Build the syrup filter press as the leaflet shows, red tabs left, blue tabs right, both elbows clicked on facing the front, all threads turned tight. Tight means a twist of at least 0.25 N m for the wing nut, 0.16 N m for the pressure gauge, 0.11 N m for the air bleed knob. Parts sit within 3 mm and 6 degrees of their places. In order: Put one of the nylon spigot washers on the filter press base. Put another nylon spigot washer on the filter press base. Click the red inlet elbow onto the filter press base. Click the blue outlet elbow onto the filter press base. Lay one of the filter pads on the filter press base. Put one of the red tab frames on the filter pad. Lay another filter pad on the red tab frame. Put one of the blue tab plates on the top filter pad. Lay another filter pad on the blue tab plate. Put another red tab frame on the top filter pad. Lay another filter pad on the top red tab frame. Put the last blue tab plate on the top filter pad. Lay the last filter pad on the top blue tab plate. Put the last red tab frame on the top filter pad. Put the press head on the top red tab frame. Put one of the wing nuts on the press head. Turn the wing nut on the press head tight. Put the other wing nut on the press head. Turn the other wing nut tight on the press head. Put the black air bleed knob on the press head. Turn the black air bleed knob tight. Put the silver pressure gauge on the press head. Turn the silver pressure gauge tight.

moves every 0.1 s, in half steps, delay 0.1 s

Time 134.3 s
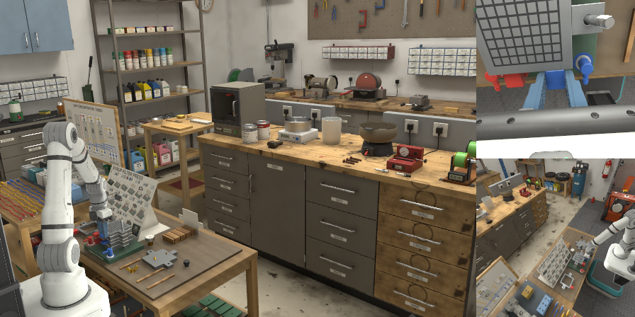C517 R346710676500600500572500430032e345583614

hold
R500490500
R500466500
R511444498500490500500
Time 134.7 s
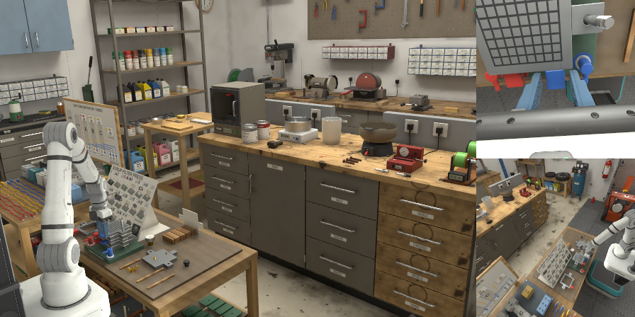C517 R346709676500600500572500430037e345583613

R531436498500478500500
R560438497500464500500
R584444495500454500500
R600452497500448500500
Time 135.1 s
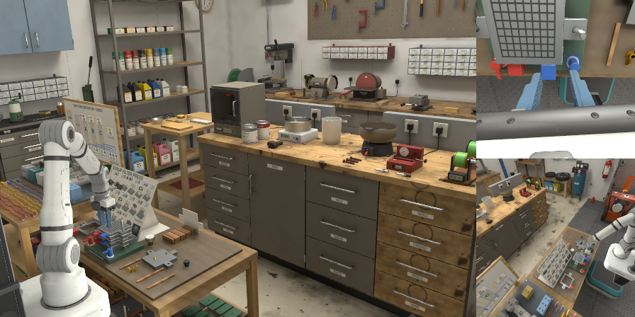C517 R355695676500600501584500445037e348579602

R608460506500448500500
R610472520498448499500
R609488534498446499500
R606504549498446499500
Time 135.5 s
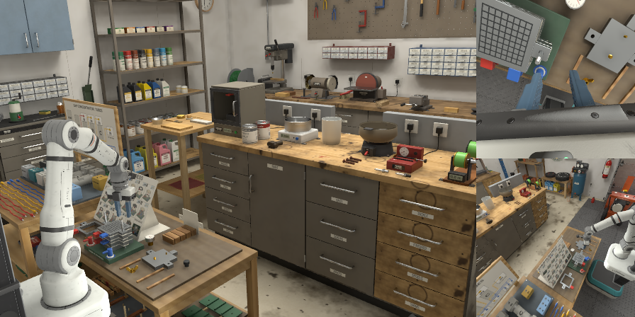C517 R377686678500600500598500479037e354580604

R603516560500446500500
R596524565501446498500
R593530570501446498500
R589532572501448498500
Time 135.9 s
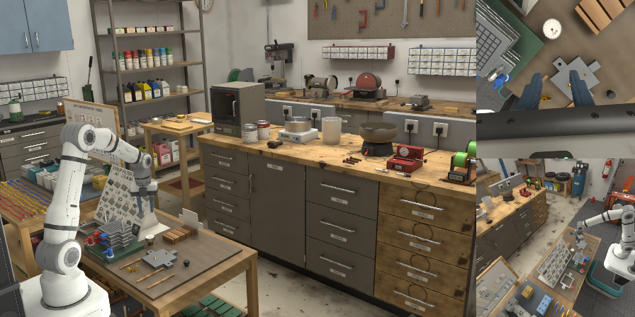C517 R396689688499600500599501513037e362586614

R590534573500448500500
R589532572501446498500
R589532572501446498500
R581530566501452498500
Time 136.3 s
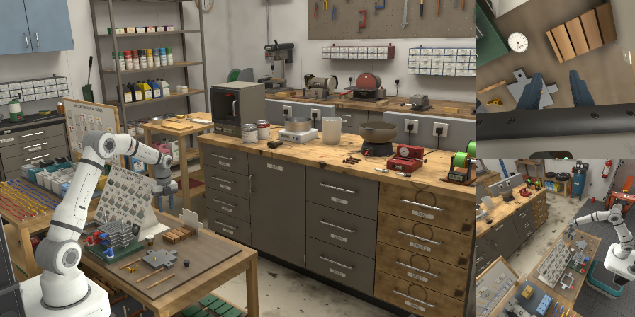C517 R417695704500600500584500554037e377601632

R566526555502464501500
R542518537502478501500
R518508516501490498500
hold
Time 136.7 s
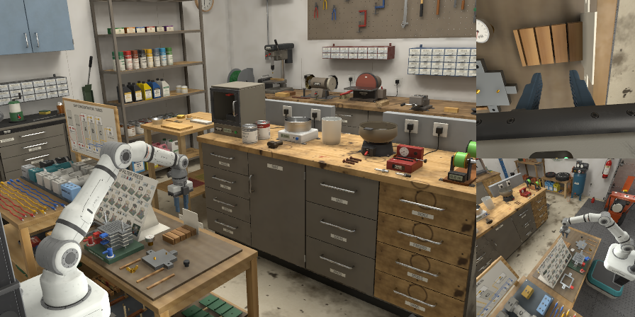C517 R429699714499600500571501571037e384611639

hold
R500502500
R506504512500500500481
R514506531
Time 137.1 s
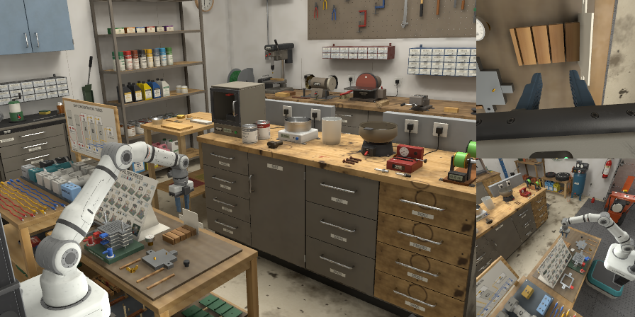C517 R429699714500600500570500572037e384612640

R522514551
R528522563
R525534554
R514546531
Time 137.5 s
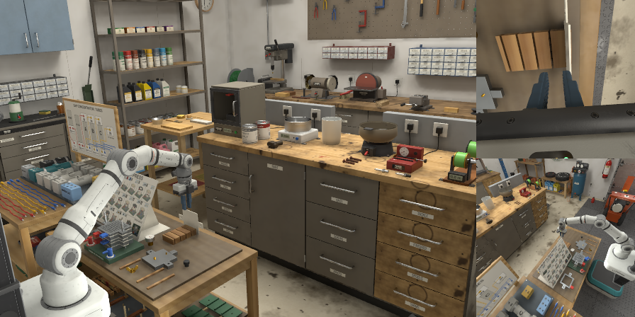C517 R433701723500600500570500572018e387621646

R503548510
R500540500
R500530500
hold
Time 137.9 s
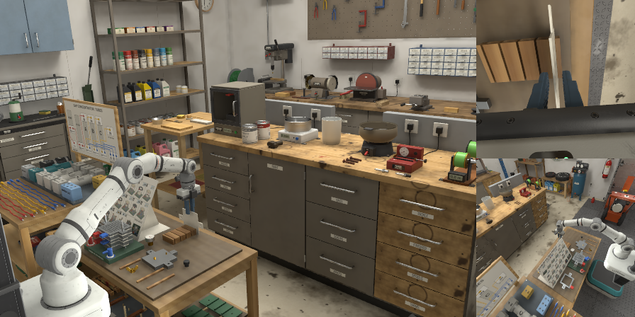C517 R435710727500600500570500572018e389629650

hold
hold
hold
R501502498500500500482
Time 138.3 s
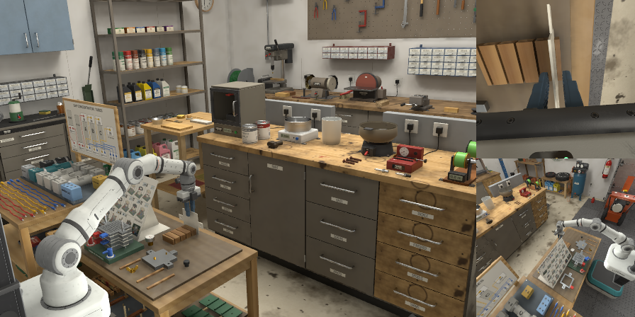C517 R435712727500600500570500572018e390630650

hold
hold
hold
hold
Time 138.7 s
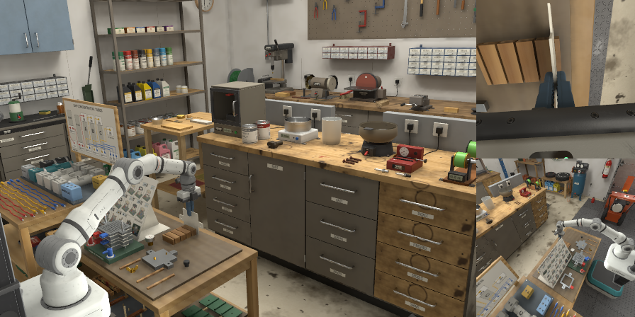C517 R435712727500600500570500572002e390630650

hold
R499492502503500500500
R499474502504498498500
R502456501505498496500
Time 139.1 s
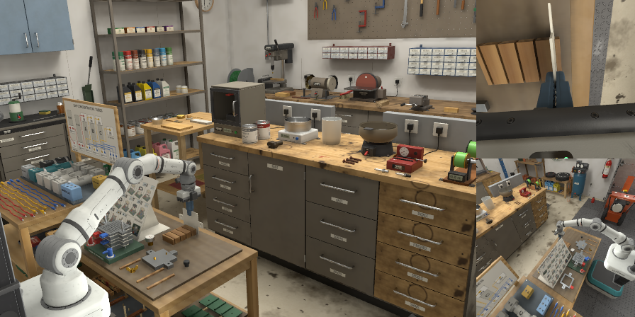C517 R435711727500600500570500572002e390629650

R503450502506500495500
R503450502506500495500
R504448505508500493500
R502450501506504492500
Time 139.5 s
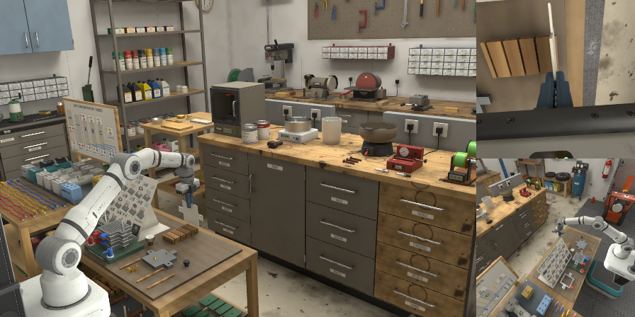C517 R435700728502600504569495572002e388624647

R503450500503508490500
R497450490498514486500
R486450475490522483500
R470460453484530475500
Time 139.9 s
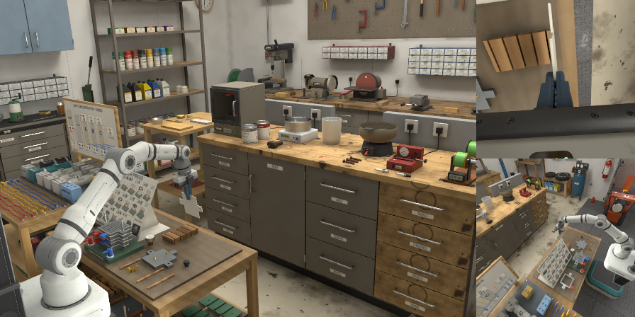C517 R435688726513599503575488565002e383615644

R456480429476536469500
R446498415470538463500
R440506410470538457500
R434508415473532450500
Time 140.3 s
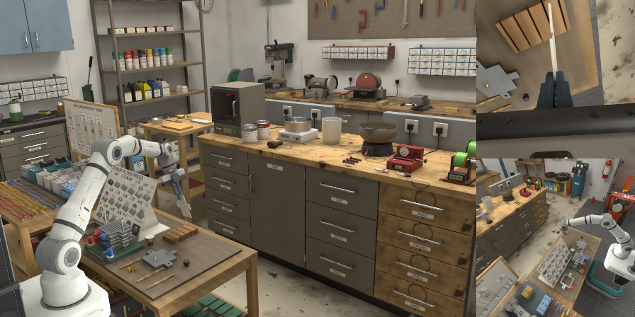C517 R424686710535591479586478546002e371605640

R426506425480524443500
R420504437487512438500
R416504449494502438500
R414504461501494438500
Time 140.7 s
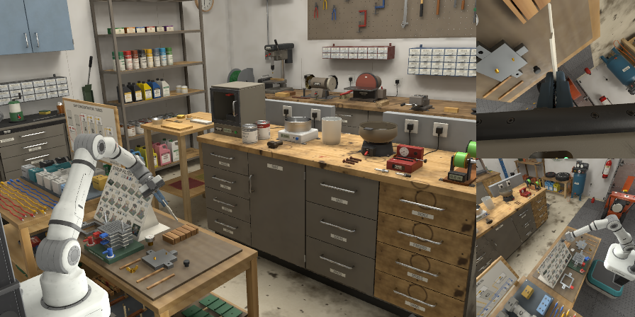C517 R410686698562570466577451540002e359601639

R416502472510486440500
R416502479515478444500
R415502484521470448500
R417502488526464455500
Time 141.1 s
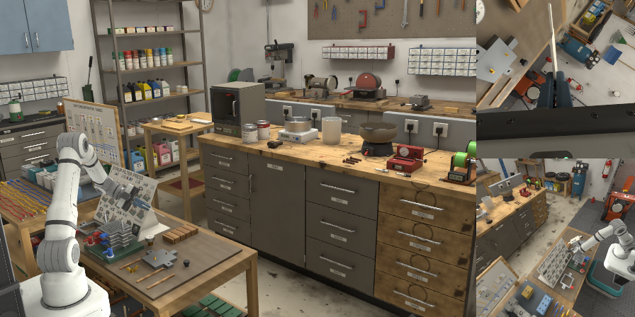C517 R390687692592536484540419542002e340599638

R418502489529458462500
R419502492530454470500
R418504493531452476500
R418506493532450484500
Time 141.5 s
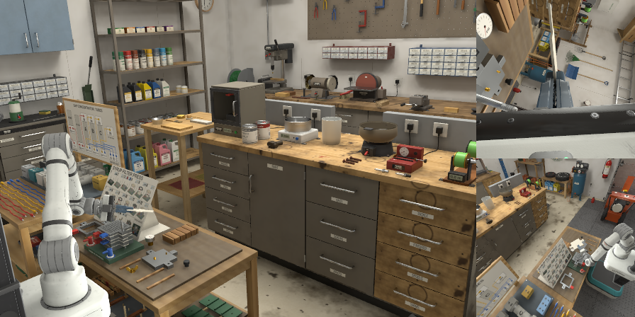C517 R373687690597513520507405530002e327599636

R418506493534446491500
R416506492533446500500
R413508492531446506500
R425514494526452509500
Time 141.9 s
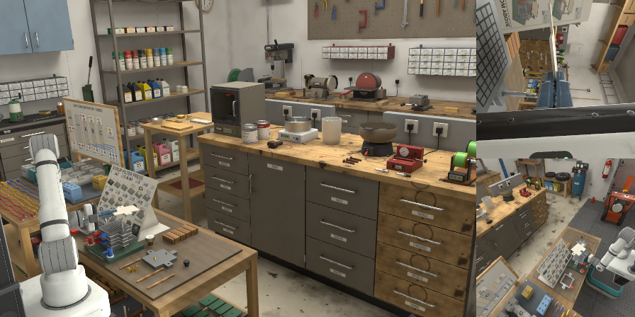C517 R355688689582501557497400507002e317599633

R442526494516462509500
R465526496506476505500
R486516499
hold
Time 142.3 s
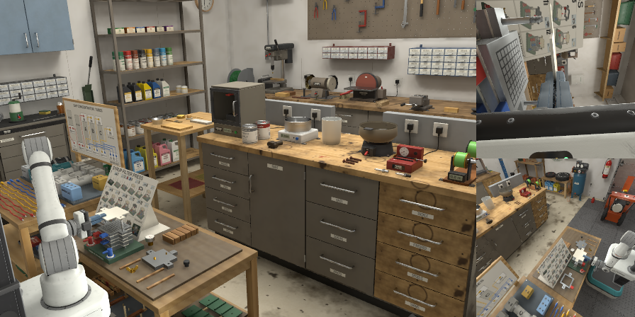C517 R346692688570500572500400500002e312601633

hold
R500502500
R500504500
R503506500
R504512501500498500500
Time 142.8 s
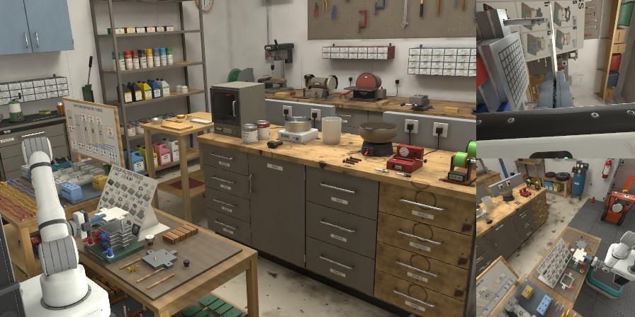C517 R346692688570500572500400500002e312601634

R504520501
R502526501
R500526500
R500524500
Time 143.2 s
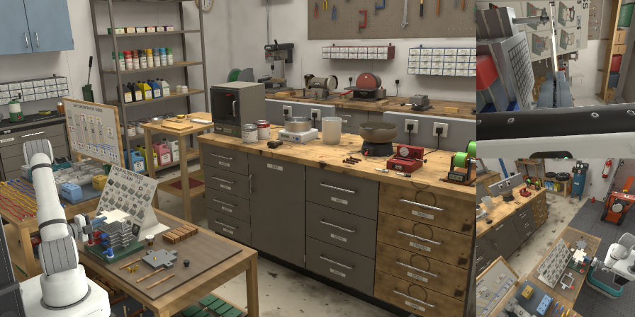C517 R347696688569500572500400500002e312604637

R500520500
R500516500
hold
hold
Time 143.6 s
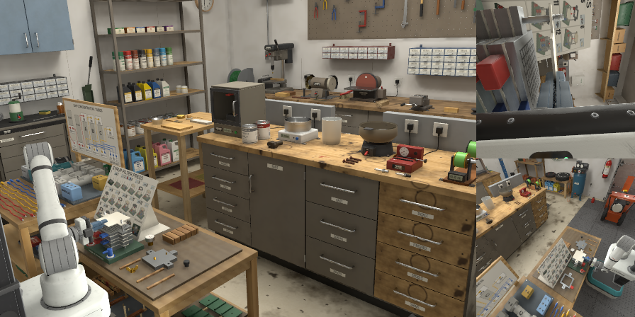C517 R347699688569498572500400498002e310608640

hold
R500502500
R500498500
R500502500
R500508500
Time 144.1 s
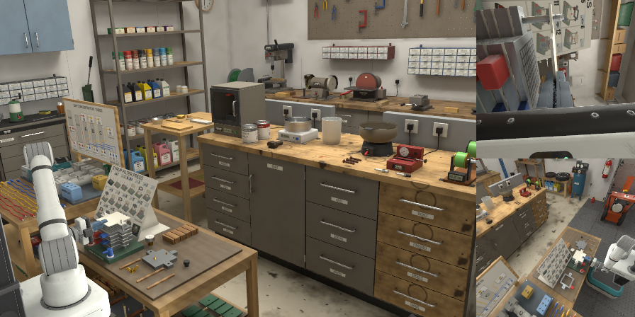C517 R347698688569500572500400499002e310607639

hold
hold
hold
R500502500
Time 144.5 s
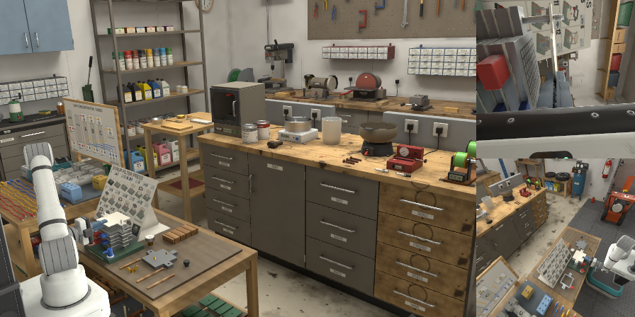C517 R347699688569499572500400498002e310608640

R498500499
R498502499
R498506499
R500508500
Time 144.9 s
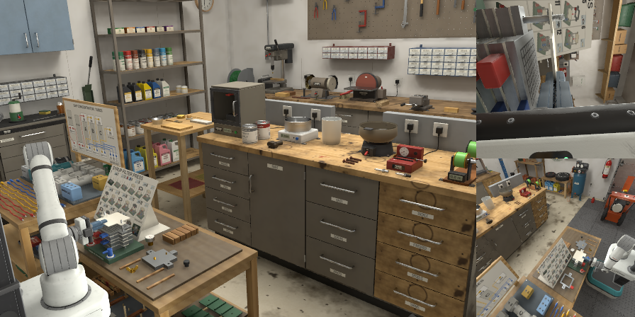C517 R347698688569500572500400500002e310607639

hold
hold
hold
R500506500495500506500
R500510500490500510500
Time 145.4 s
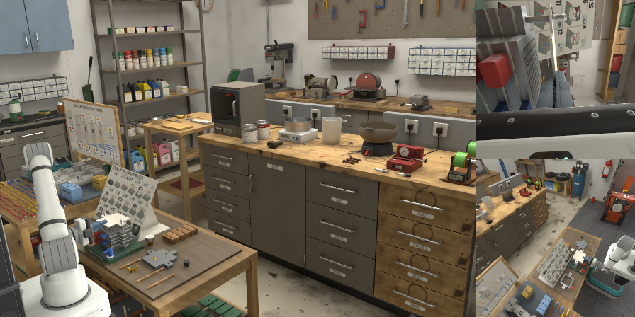C517 R347699688569500572500400500002e310607639

R500512500484500515500
R500516500482500517500
R500516500486500515500
R500514500490500510500
